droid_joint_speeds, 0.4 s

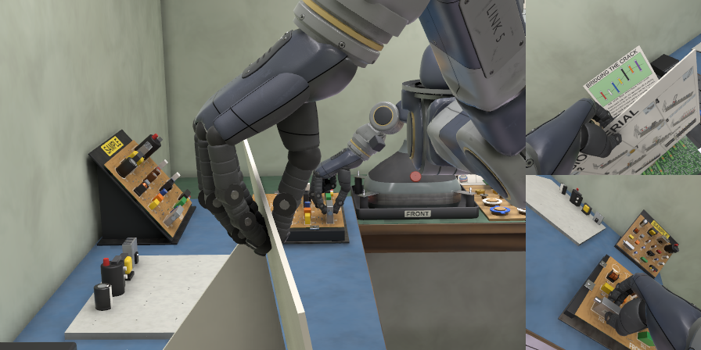R joints 105 88 -109 103 102 -33 -28, 388 -428 65, 8 1 -100, 96 26 8, 8, tips 14 34 124, 24 57 125, 6 57 124, -10 43 56, -22 42 51. L joints 104 102 -39 34 85 -110 -45, 167 717 376, -3 -10 -99, -97 -24 5, 0, tips 16 -39 124, 21 -52 125, 6 -50 124, -12 -48 121, -28 -50 109. Torso joints 534. Base. Camera 7 1209 531, 30 -93 -22, -95 -30 -3

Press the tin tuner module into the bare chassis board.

[0.01, 0.05, 0.02, 0.03, 0.03, -0.01, 0.02, 1.00, 0.000, 0.000, 0.000, 0.000, 0.000, 0.000, 0.000, 0.000, 0.000, 0.000, 0.000, 0.000, 0.000, 0.000, 0.000, 0.00, 0.00, 0.00, 0.00, 0.00, 0.00, -0.01, 1.00, 0.000, 0.000, 0.000, 0.000, 0.000, 0.000, 0.000, 0.000, 0.000, 0.000, 0.000, 0.000, 0.000, 0.000, 0.000, 0.002, 0.000, 0.000, 0.000]
